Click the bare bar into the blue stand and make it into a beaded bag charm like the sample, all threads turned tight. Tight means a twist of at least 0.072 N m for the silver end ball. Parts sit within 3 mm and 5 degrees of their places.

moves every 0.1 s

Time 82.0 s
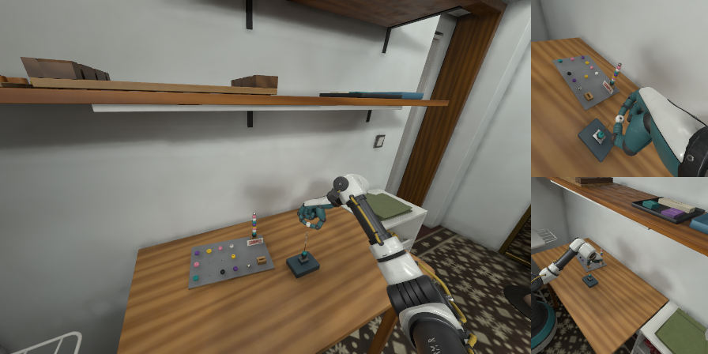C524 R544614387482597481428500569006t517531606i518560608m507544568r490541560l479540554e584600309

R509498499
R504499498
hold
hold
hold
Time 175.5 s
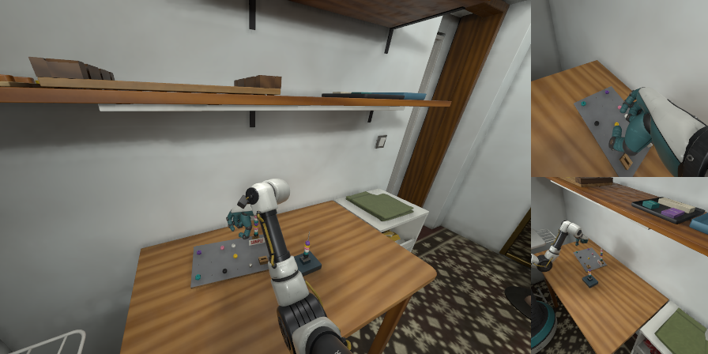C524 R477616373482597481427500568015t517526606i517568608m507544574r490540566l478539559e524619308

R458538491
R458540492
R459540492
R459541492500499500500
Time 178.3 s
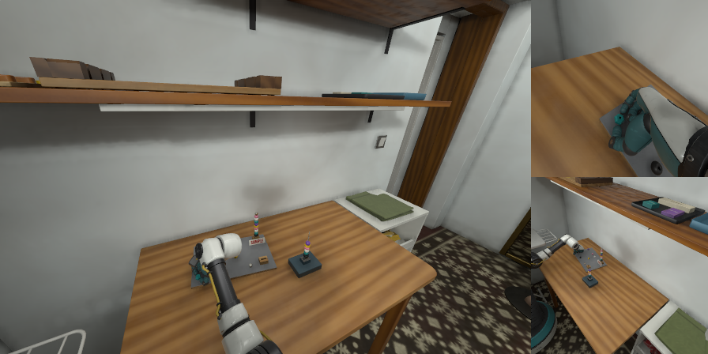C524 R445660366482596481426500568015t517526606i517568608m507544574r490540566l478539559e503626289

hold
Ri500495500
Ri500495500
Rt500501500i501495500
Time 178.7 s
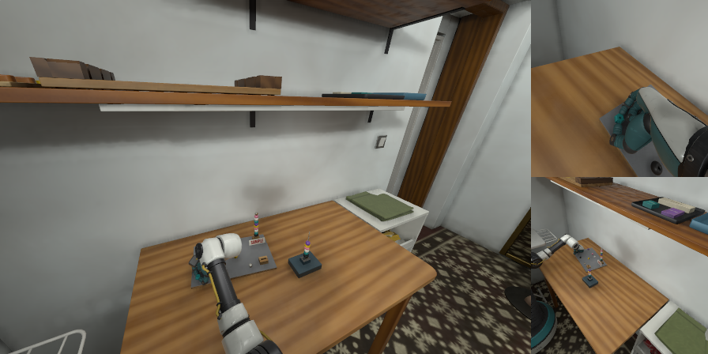C524 R445660366482596481426500568008t517530606i518563608m507544574r490540566l478539559e503626289

Rt500502500i501495500
Rt500499500i500499499
Rt500502499i500497498m500500498r500501498l501500498
Rt501504498i501496497m500500497r500500497
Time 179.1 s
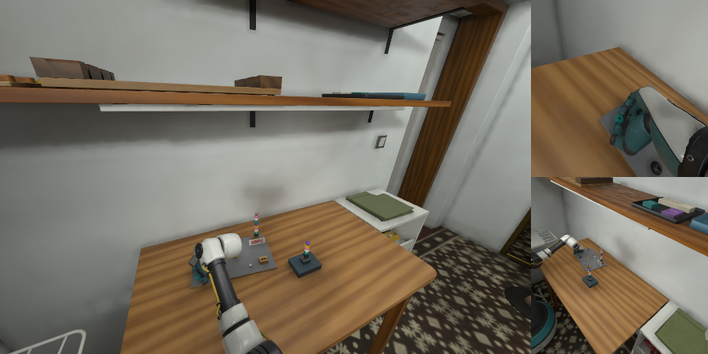C524 R445660366482596481426500568007t517530606i518561608m507544573r490540566l478539559e503626289

Rm500500497r500500497l501501497
R500496499t500505498i501494498m500500497r500500497
R500493499m500500497r500500497l501500498
R500485499m500500497r500500497l500500498
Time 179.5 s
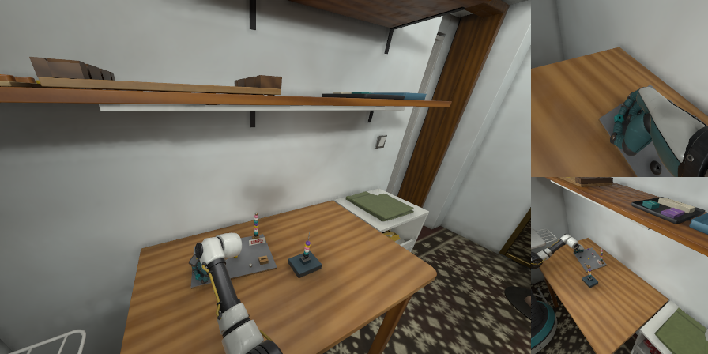C524 R445659366482596481426500568005t518532606i518560608m507544569r490540562l479540556e503626289

R502477499m500500497r500500497l500500498
R510467501
R522461503m500500497r500501497l500501498
R531459505
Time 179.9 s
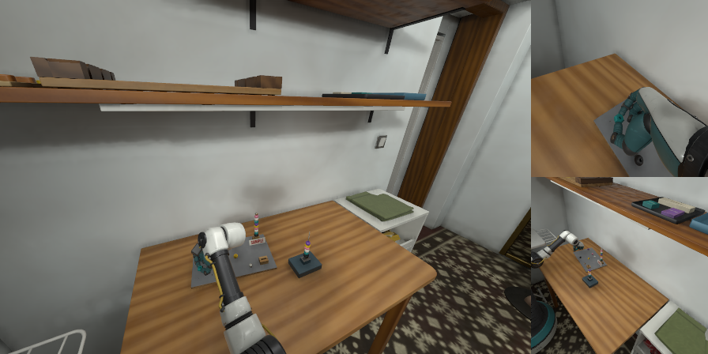C524 R449647367482597481426500568005t518532606i518560608m507544566r490540559l479540553e505625291

R536459506m500500497l500501498
R537460507
R536460507m500501498r500501499
R536460506500501499500
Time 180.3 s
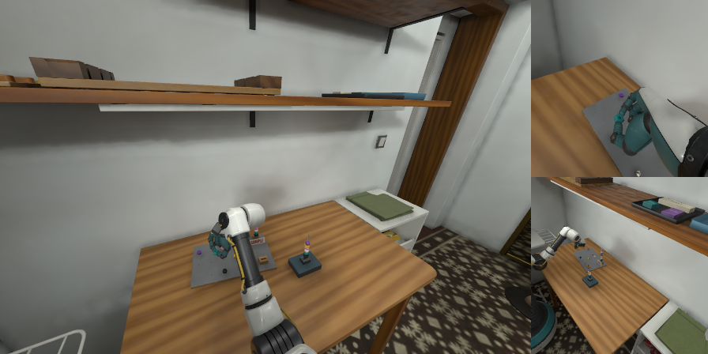C524 R464631370482597481426499568005t518532606i518560608m507544563r490541557l478541552e513624299

R537460506
R539464506r499501499
R543469507
R546478508
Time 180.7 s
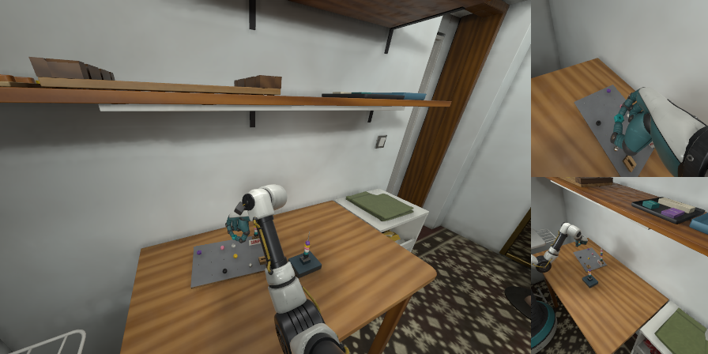C524 R480617374483597482427500568005t518532606i518560608m507545562r490542556l478542551e527620308

R550487509
R551494509
R552497510
R552498509500501500500
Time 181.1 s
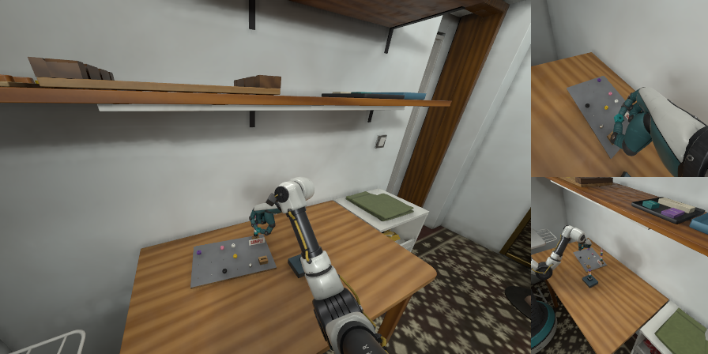C524 R501614378483597481427500568005t518532606i518560608m507545562r490542556l478542551e549616312

R552499509
R552498509
R552498509
R552498509
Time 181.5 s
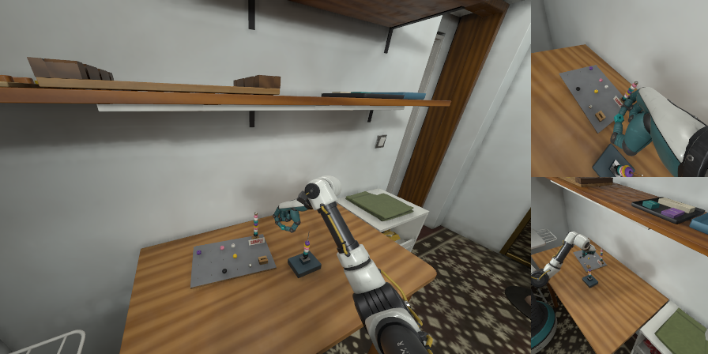C524 R523614383483597481428500569005t518532606i518561608m507545562r490542556l478542551e571609311

R552498509
R547498508
R538498506
R525498504
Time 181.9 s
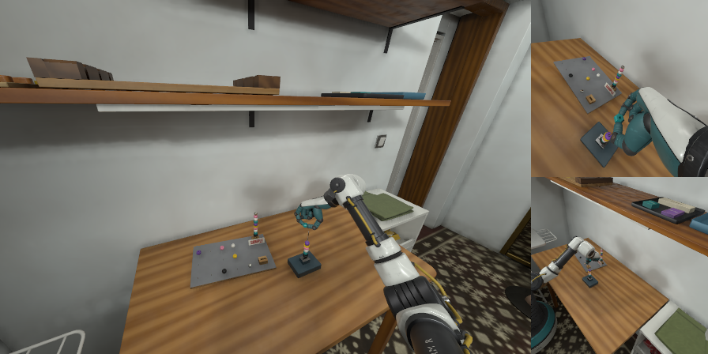C524 R542614387482597482428500569005t518532606i518561608m507545562r490542556l478542551e583601309

R515498502
R508498501
R503498499
hold
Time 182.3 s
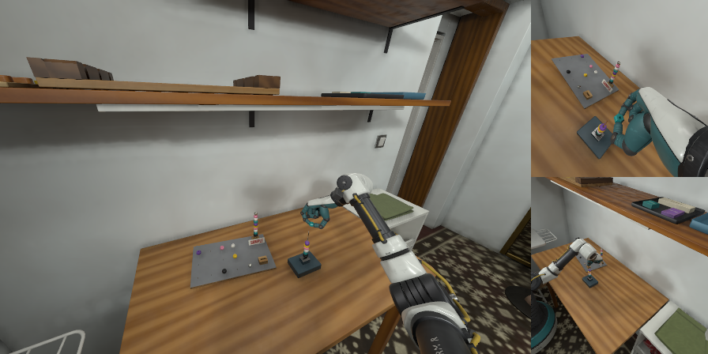C524 R547614388482597482428500569005t518532606i518561608m507545562r490542556l478542551e585599309

hold
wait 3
R499499498
hold
hold
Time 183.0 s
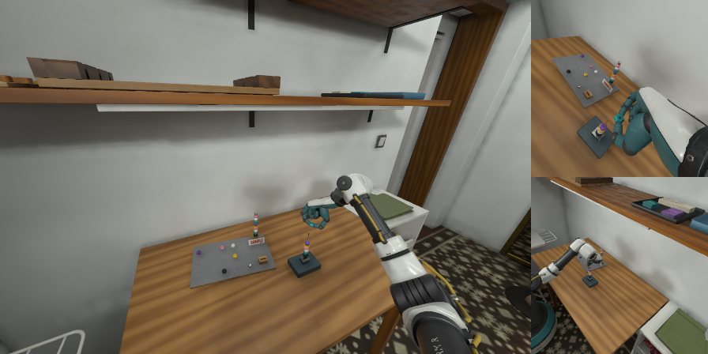C524 R547614388483597481428500569005t518532606i518561608m507545562r490542556l478542551e585599309

hold
R497499495
R494501492
R493502491
R494502492
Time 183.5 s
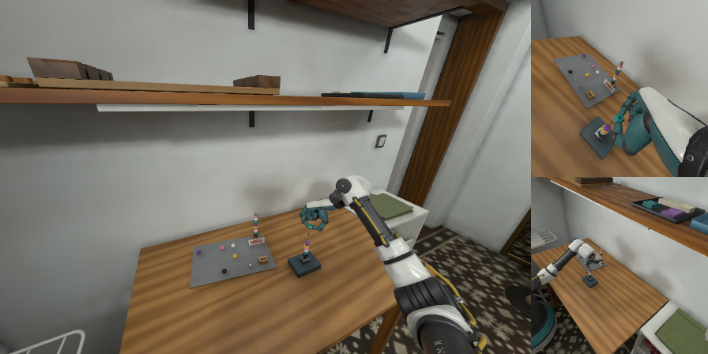C524 R545615386483597482428500569005t518532606i518561608m507545562r490542556l478542551e587599307

R496502494
R498502496
R499501498
hold
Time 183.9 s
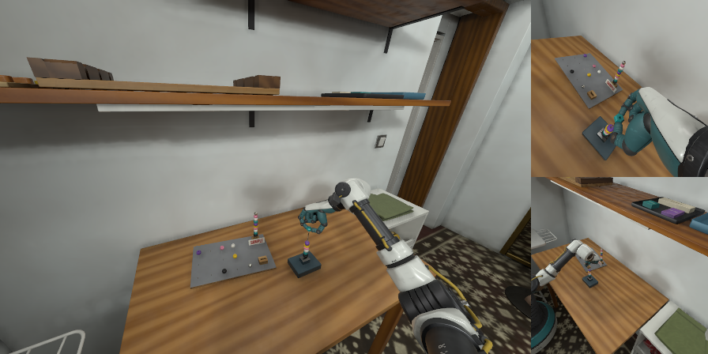C524 R544616385483597482428500569005t518532606i518561608m507545562r490542556l478542551e588600306

hold
Ri501493496r500501500
hold
hold
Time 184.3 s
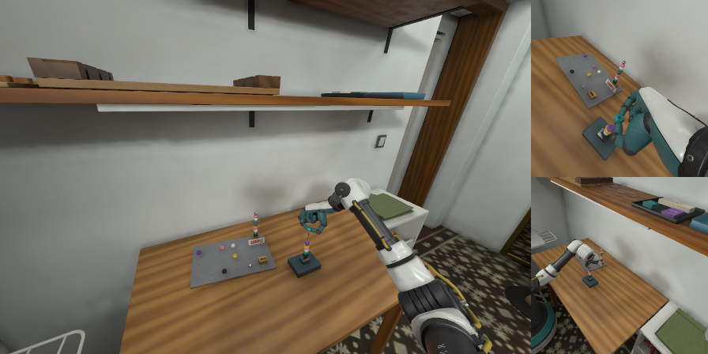C524 R544617385483597482428500569005t518532606i518560608m507545562r490543556l478542551e588600306

R500499498
R500501499
R500503499
R499503499
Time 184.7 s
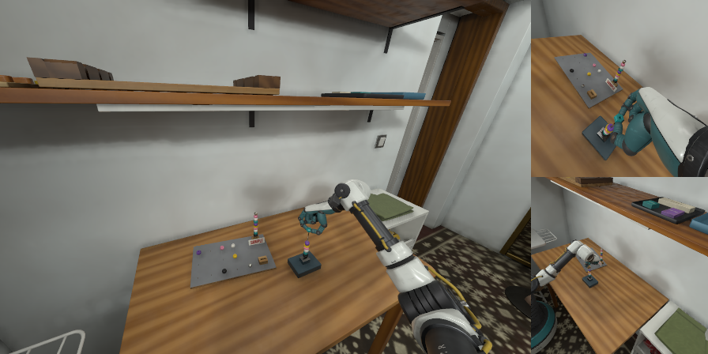C524 R544618385483597481428500569005t518532606i518560608m507545562r490543556l478542551e588600306

R499503499
R499502499
R500502498
R500500498
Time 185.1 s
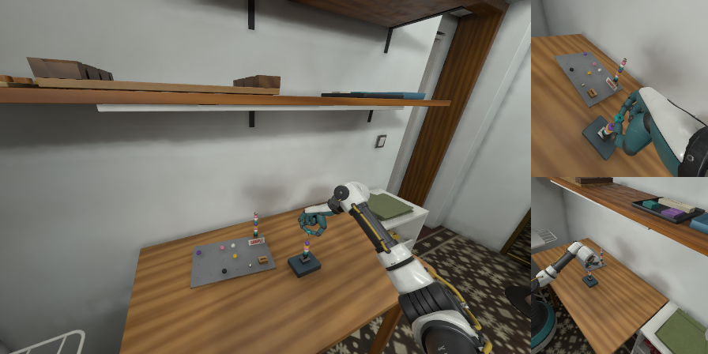C524 R544620385483597482428500569005t518532606i518560608m507545562r490543556l478542551e588601305

hold
hold
R499505499
R499512499
R500516498
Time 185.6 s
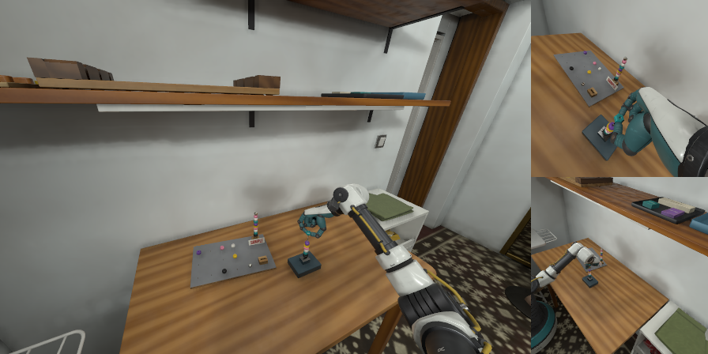C524 R544622385483597481428500569005t518532606i518560608m507545562r490543556l478542551e588602305

R500514498
R500513498
R499512499
R499507499
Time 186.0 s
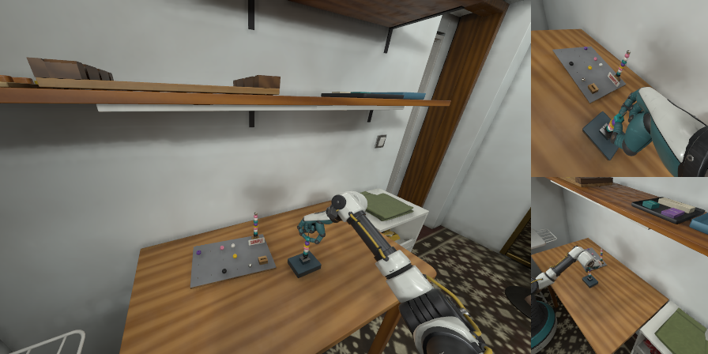C524 R544629385482597481428500569005t518532606i518560608m507545562r490543556l478542551e588604303

hold
R500498498
hold
hold
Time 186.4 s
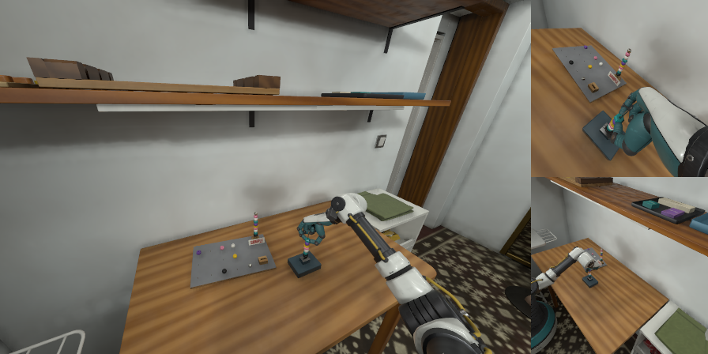C524 R544630385483597482428500569005t518532606i518560608m507545562r490543556l478542551e589604303

Rt500502499i500497498
Rt501500500i500499500
Rt500497501i500502500
Rt500495500i500504500
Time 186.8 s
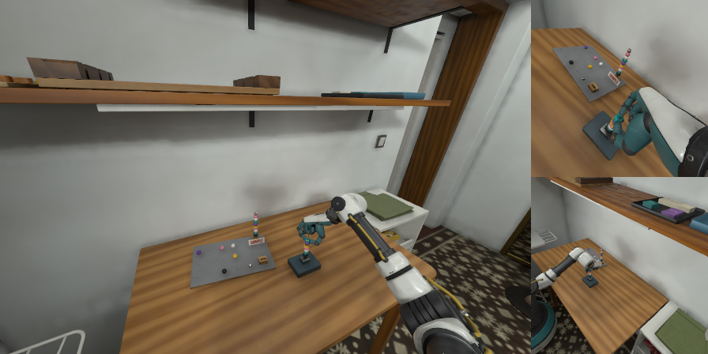C524 R544630385483597482428500569008t518530607i518562608m507545562r490543556l478542551e589604303

Rt499493499i499507499m500499503r500499502l500499501
Rt499495500m500499507r500500504l500499504
Rt499498500m500498507r500498506l500499503
Ri500501500m499500506r500499503l501499506
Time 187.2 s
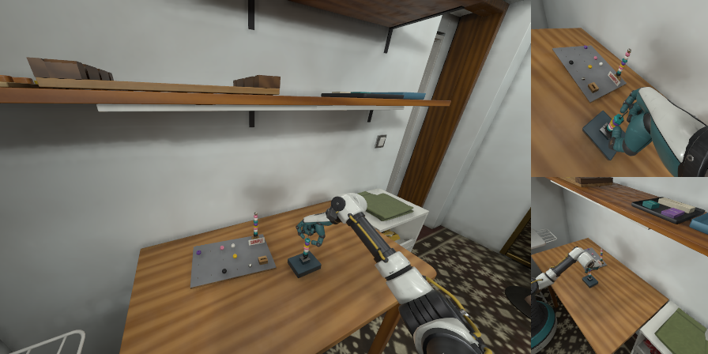C524 R544630385483597482428500569016t517525606i517569607m507543569r490541561l478540555e589604303

R501495499t500501500m499500505r500500502l501499504
R503488499r500500502l501499504
R507478500m500500503
R509467500r500500502
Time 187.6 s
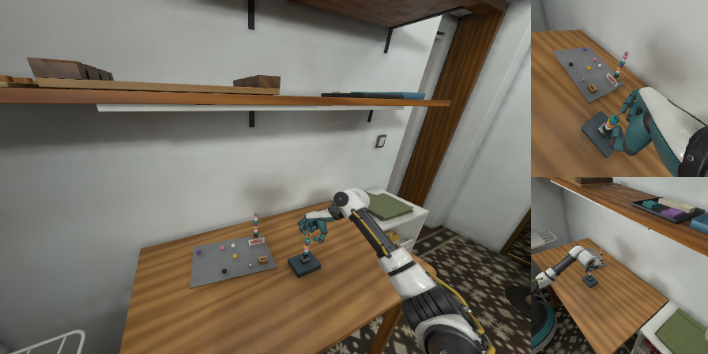C524 R546624385483597482428500569015t517526606i517569608m506543574r490541563l479539559e589602304

R509460501r500500502
R508458500
R505467499
R501483499r500499501
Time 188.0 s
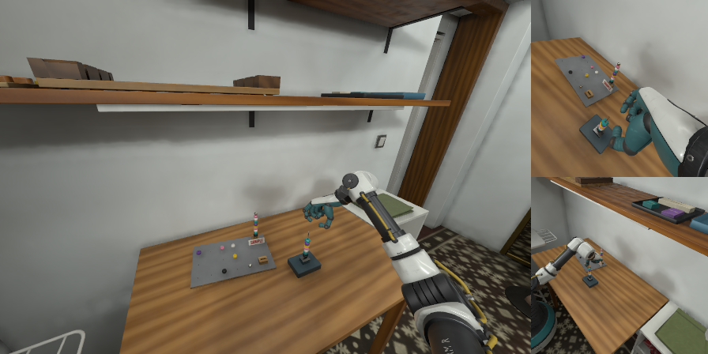C524 R549611386483597482428500569015t517526606i517569608m506543574r490541565l479539559e590596307

R500494499
hold
hold
hold
B500498509
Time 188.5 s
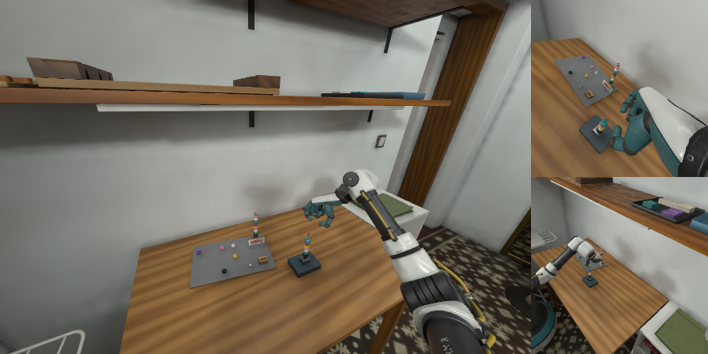C524 R549610386483597482428500569015t517526606i517569608m506543574r490540566l479539559e589596307

B500494526
B500491543
B501488555
B501486562
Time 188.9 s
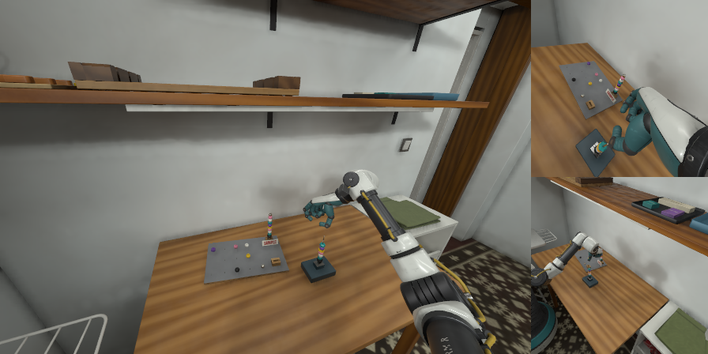C524 R549610386482597482428500569015t517526606i517569608m506543574r490540566l479539559e589596308

B501486563
B501488558
B501490547
B500494531
